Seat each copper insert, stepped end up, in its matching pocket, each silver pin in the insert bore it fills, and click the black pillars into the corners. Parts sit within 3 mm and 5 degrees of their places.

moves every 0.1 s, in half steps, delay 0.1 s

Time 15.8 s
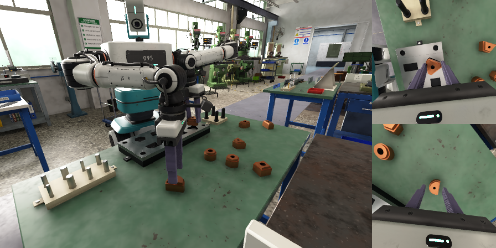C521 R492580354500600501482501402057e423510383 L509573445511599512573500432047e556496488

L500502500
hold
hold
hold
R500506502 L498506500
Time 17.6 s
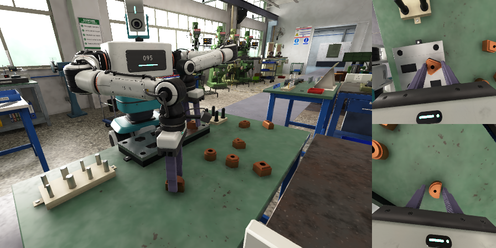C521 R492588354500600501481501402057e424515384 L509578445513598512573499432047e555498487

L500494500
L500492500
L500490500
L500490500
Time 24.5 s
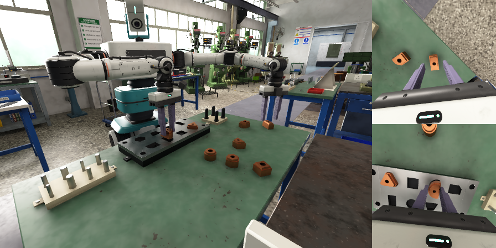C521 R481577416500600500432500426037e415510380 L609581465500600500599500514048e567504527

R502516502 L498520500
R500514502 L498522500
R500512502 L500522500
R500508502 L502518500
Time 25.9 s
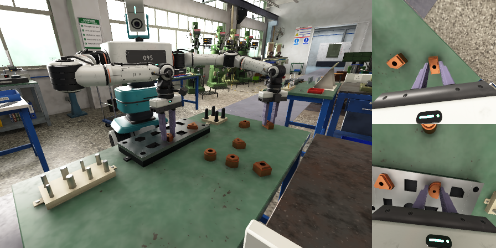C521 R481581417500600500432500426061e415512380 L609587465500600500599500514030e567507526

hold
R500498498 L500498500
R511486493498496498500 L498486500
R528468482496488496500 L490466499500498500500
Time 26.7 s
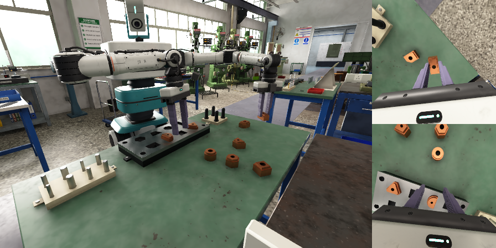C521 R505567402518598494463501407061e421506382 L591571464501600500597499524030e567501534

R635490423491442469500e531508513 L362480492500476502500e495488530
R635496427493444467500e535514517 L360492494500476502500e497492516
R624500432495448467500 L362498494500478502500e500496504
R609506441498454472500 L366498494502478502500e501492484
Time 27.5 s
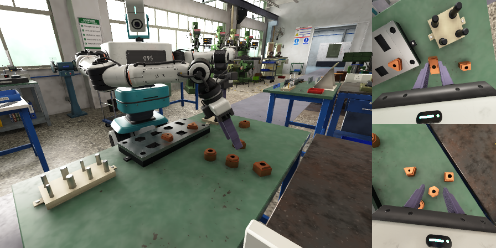C521 R542573382546589509517501401061e437515392 L534570462501600500584499554030e567498529

R502538498498500498500 L358498492500476502500e496480407
R500522500 L360498492500476502500e486484388
R498510500 L366500492500478502500e478486384
L378502495500480502500e468486387
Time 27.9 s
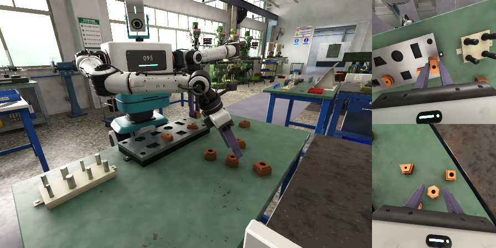C521 R542579382546588508517500401061e437518392 L504570461501600500573499568030e563494506

L412506496500486504500e471492419
L450512498500492502500
L478516498
L494516499
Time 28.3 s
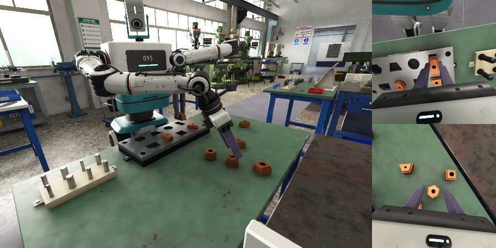C521 R542579382546588508517500401061e437518392 L491573461501600500568500573030e558494493

L500512500
L500506500
hold
hold
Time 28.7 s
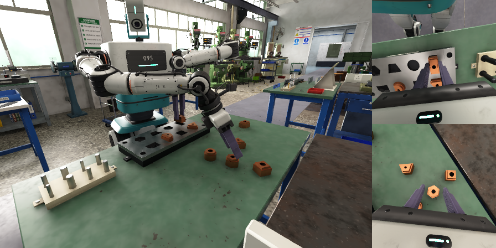C521 R542579382546588508517500401061e437518392 L491575461500600500568500573030e558495492

R500504500 L500506500
R500510500 L500514500500500502500
R500518502500502500500 L500516500
R500522502 L500516500
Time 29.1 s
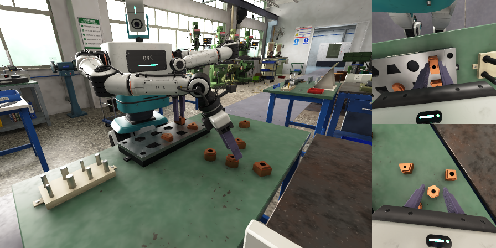C521 R542581382547588508516501401061e437519392 L491578461499600500568500573030e558497493

R500522500 L500514500
R500522498 L500512500
R500518500 L500508500
R500512500 L500504500
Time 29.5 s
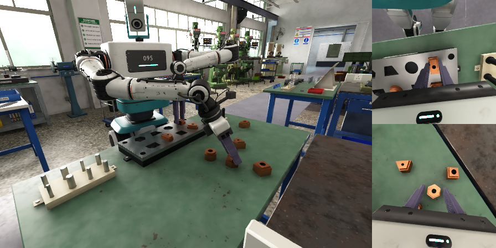C521 R542586382547588508516500401061e437522393 L491581461499600500568501573030e558499492

hold
L500500500
R500500500
hold
R500500500500500500460 L500502500500500500528
R500500500500500500460
R500500500500500500460
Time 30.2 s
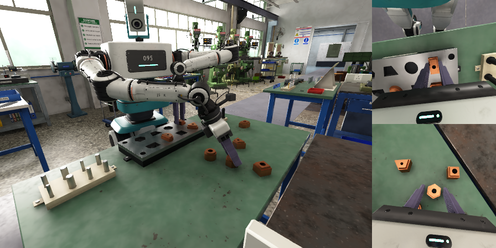C521 R542586382547588508516500401061e437522393 L491581461499600500568501573042e558499492

hold
hold
hold
hold
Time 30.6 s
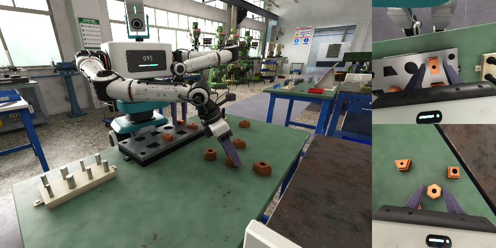C521 R542586382547588508516500401051e437522393 L491581461499600500568501573058e558499492

R500500500500500500460
R500500500500500500490
R500500500500500500490
R500498500500500500490 L500498500
R498486502 L500484500
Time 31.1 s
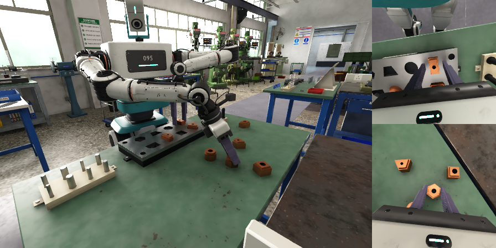C521 R542586382547588508516500401043e437522393 L491581461499600500568501573058e558499492

R494468503 L500470498
R473434514500494500500 L507470491
R442414525502486500500e438464454 L516476479498504498500
R411428532502480498500e410472446 L538488453495508494500
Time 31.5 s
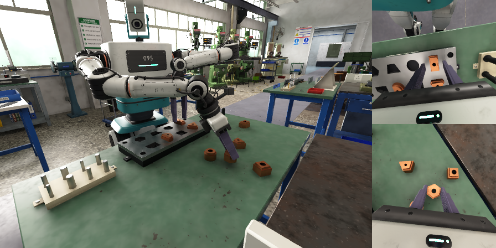C521 R537577384546588509519500402043e430517387 L492576459500600500569501573058e559496493

R388456542500476500500e394492453 L561496425491512491500
R377480548500474500500e391502462 L574500408491516491500
R375494549502472502500e392502473 L579500402489518489500
R375500549502472502500e395504483 L579500400487518489500e497498494
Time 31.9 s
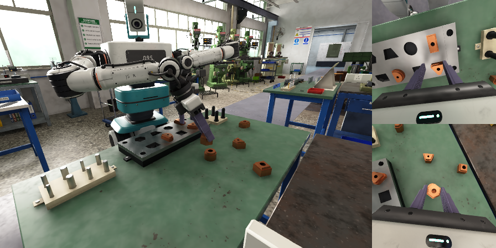C521 R513568394544588516536499407043e405516379 L506575442505600493576501565058e559496494

R375498549502474500500e394504491 L579500398487516489500e497498490
R375498549502474500500e396502499 L581500397485516489500e495504488
R375500547502472502500e397498507 L579500396485518491500e493510485
R375500547502472502500e398494515 L579498398485518491500e493512485
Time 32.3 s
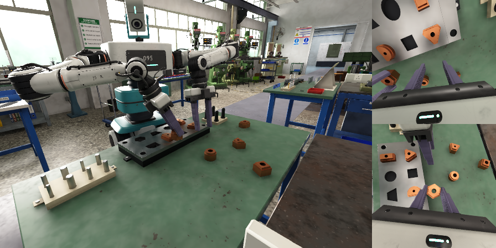C521 R486568405540588525553500415043e381517379 L524575419511598483584500555058e558496492

R377500550500472500500e398492523 L579498398485518491500e490512479
R384500546500474500500e401490530 L577498396485518491500e486514475
R394502541502478502500e413488533 L579498396483516490500e484518471
R427508528502484502500 L579498396483516492500e481522466
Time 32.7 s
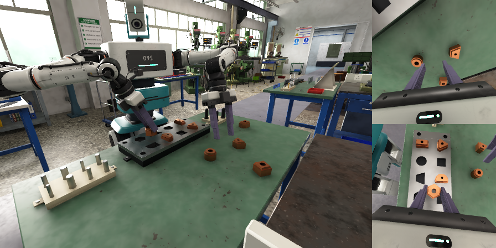C521 R459569415535588532569499427043e360514385 L541574396514595471590500543058e555500485

R460514517502490500500 L575500396482518494500
R483516507 L573500402482518494500
R496516502 L564502413485514493500
R500512500 L543508440488510495500
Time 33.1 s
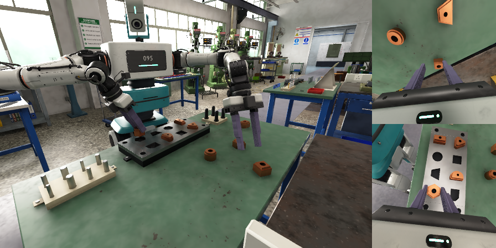C521 R452573418532588535573500432043e355515387 L559574373513590458596500530058e547506475

R500506500 L521514466492506497500
L509516485
L501518494
L500512498
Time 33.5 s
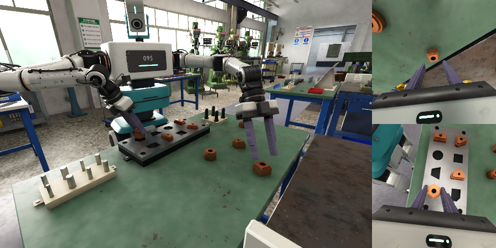C521 R452574418532588535573500432043e355515387 L562577368512589455596500527058e544510472

L498506498
L500504500
hold
hold
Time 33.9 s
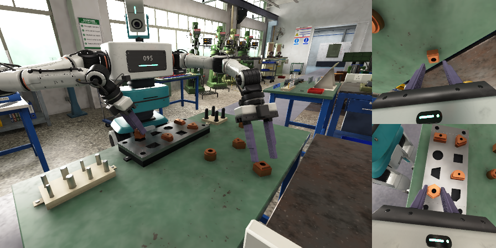C521 R452574418532588535573500432043e355515387 L562579368512588455596500527058e544510472

hold
R500506500 L500504500
R500514500 L500510500
R500516500 L498516500
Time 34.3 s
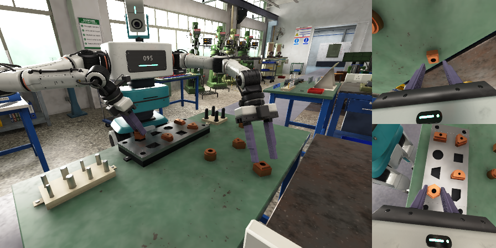C521 R452575418532588535573500432043e355516388 L562580368512588455596500527058e544511472

R500516500 L500520500500498500500
R500514500 L500522500
R500514502 L500520500
R500508502 L500516500
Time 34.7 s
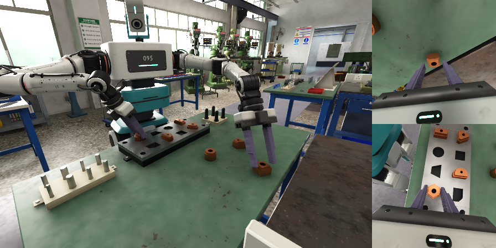C521 R452579418532588535573500432043e355517388 L562585368513588455596500528058e543513472

R500504500 L500512500
R500502500500500500500
hold
L500500500
hold
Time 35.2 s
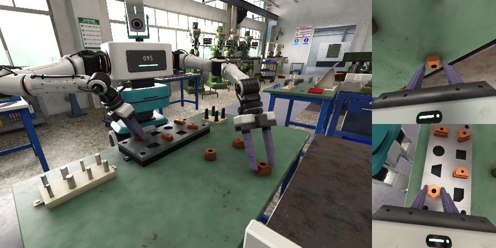C521 R452580418532588535573500432043e355517388 L562586368513588455596500528058e543514472

R500502500500500500521 L500500500500500500460
L500500500500500500460
L500500500500500500460
L500500500500500500460
L500500500500500500490
L500500500500500500490
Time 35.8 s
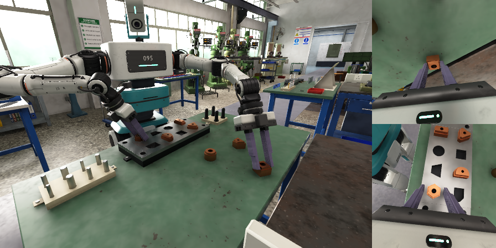C521 R452580418532588535573500432064e355517388 L562586368513588455596500528040e543514472

R500498500 L500498500500500500490
R498486500 L498486502
R494470497498500502500 L494468505
R477438484491500507500 L476438518500494500500
R457414466483500517500 L456422540500490500500
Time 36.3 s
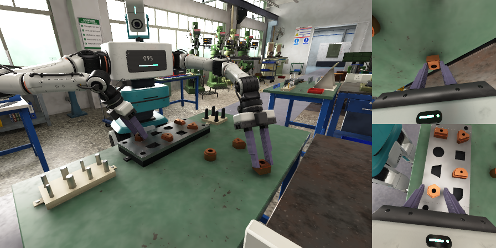C521 R450572417530590532573500432064e354514388 L560580370514589456595500530040e546509474

R436420450474500524500 L435438559500486500500
R421438437469500529500e494460499 L421468573500482502500
R418466433469500531500 L413488579500480502500
R421490437469500529500 L409494582502478500500e512470523
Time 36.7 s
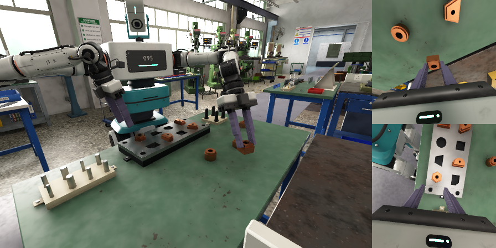C521 R436559406514598514573500431064e353507388 L546571383519588456592500540040e554500485

R442504455478500522500 L407498582502478500500e505474512
R466508475487500513500 L407500582502478500500e498484500
R485512489 L408500584502478502500e493486491
R496512496 L408498584500480502500e484486481
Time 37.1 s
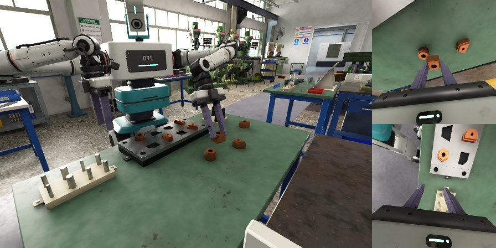C521 R425560398501600501573500431064e351506389 L526571401526588461584500555040e554495485

R500508500 L407498582500480500500
R500504500 L407500582502478500500
R500502500 L413500579502480500500
L420502571502482500500
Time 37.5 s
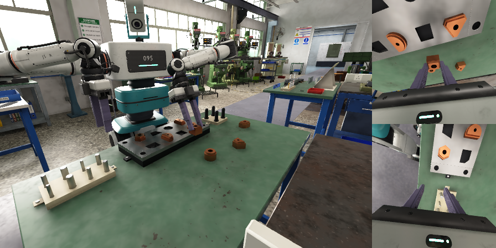C521 R425561397500600500573500432064e351507389 L506571420531588465574500567040e548495477

L443504551500486500500e465502461
L468506527500492500500e478500476
L485510511
L494512503
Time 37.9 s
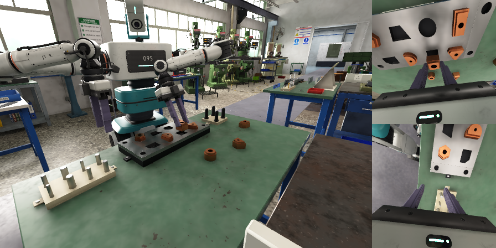C521 R425561397500600500573500431064e351506389 L495573430534588468568500573040e542495471

L500508500
hold
hold
hold
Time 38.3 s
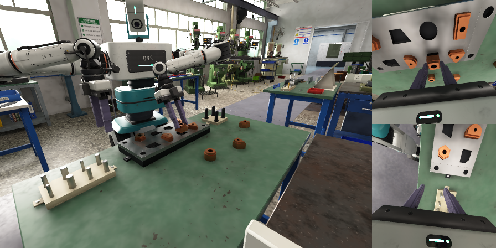C521 R425561397500600500573500431064e351507389 L495574430534588468568500573040e542496471

L500506502
L500514502
L500518500
L500518498
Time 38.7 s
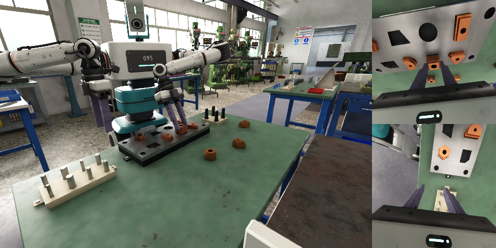C521 R425561397500600500573500431064e351507389 L495577430534588468568500573040e542498471

L500516500
L498512500
L498508500
L500504500
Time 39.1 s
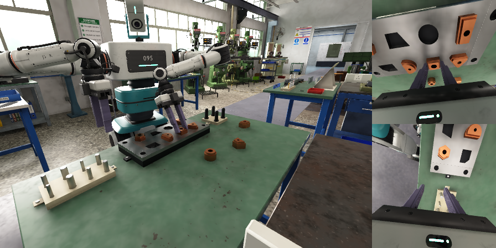C521 R425561397500600500573500431064e351506389 L495580430535588468568500573040e542500470

hold
hold
L500498500
hold
hold
R500500500
L500500500500500500514
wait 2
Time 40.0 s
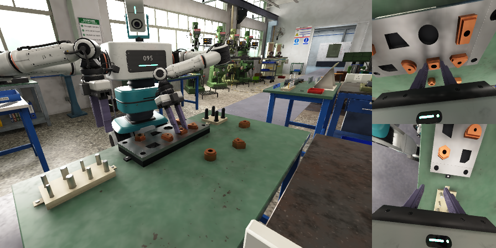C521 R425562397500600500573500431064e351507389 L495580430534588468568500573040e542500470

hold
hold
hold
L500494500
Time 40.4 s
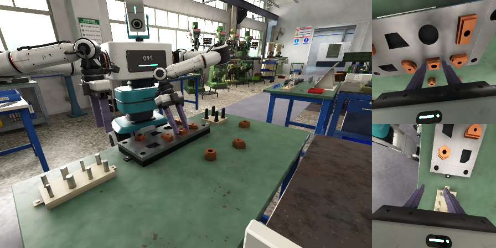C521 R425562397500600500573500431064e351507389 L495580430534588468568500573054e542500470

L498482500
L502464500
L514442497502502502500
L537438491505508506500
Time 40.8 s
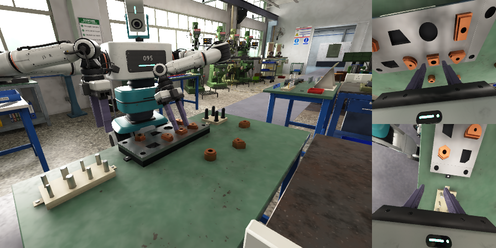C521 R425562397501600500573500431064e351507389 L497570429533589468569500572054e544495473

L572464480513514513500
L603488471519520518500
L619500466522524520500
L626502465525526518500
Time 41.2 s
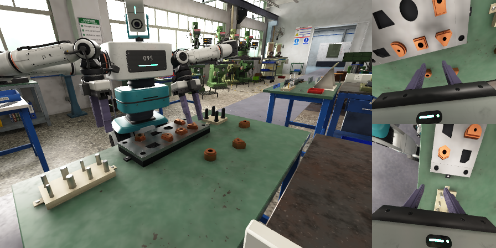C521 R425562398501600500573500431064e351507389 L521567422516596479580500560054e558495492

L629502467525528516500
L627502469523528516500
L619506470523524514500
L599514474519520508500
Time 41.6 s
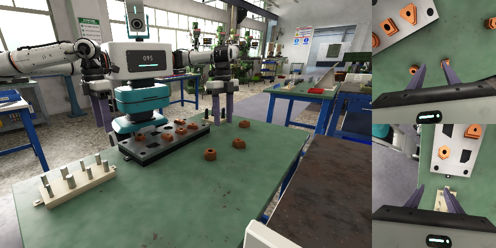C521 R425562398500600500573500431064e351507389 L548568415501600496590501544054e559499494

L564528483512514503500
L531542493506508501500
L510550497502504498500
L502546498
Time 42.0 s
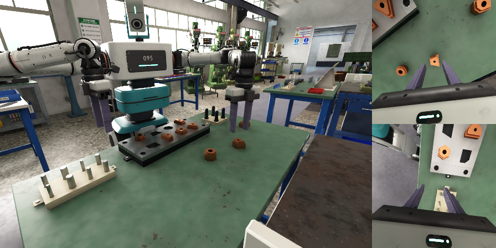C521 R425562397500600500573500431064e351507389 L554576414499600500592501540054e557503488

L500530500
L498516500
hold
hold
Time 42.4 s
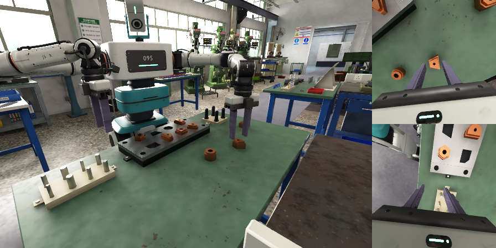C521 R425562397500600500573500431064e351507389 L554580414500600500592500540054e557505488

hold
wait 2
L502500498
hold
hold
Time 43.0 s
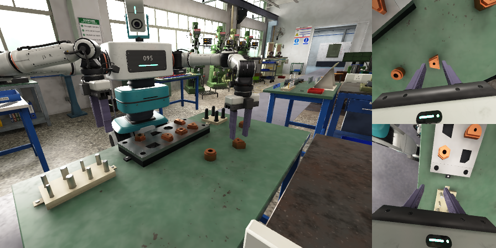C521 R425562397500600500573500431064e351507389 L554580413500600500592500540054e557505488

hold
L500508500
L502516500
L502524500
L500528500
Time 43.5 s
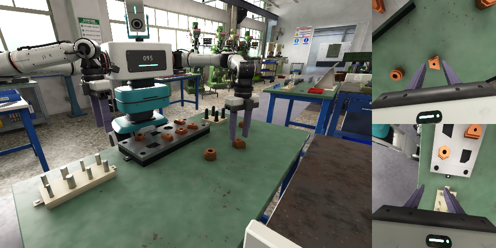C521 R425562397500600500573500431064e351507389 L555583413500600500592500540054e556507488

L500524500
L500518500
hold
hold
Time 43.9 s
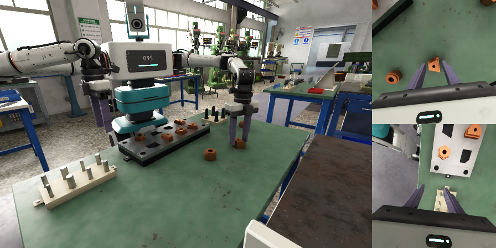C521 R425562397500600500573500431064e351507389 L554588413500600500592500539054e556509488

hold
L502500500500500500460
L502500500500500500460
L500500500500500500460
hold
L500500500500500500460
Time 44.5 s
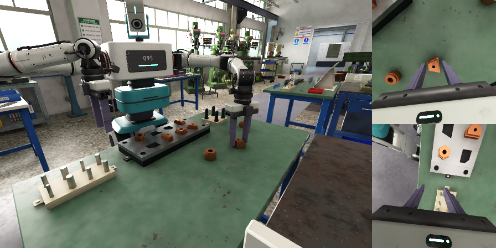C521 R425562397500600500573500431064e351507389 L555587413500600500592500539036e556509488

L500500500500500500490
L500494500500500500490
L498482502500500500490
L480452502500506500500
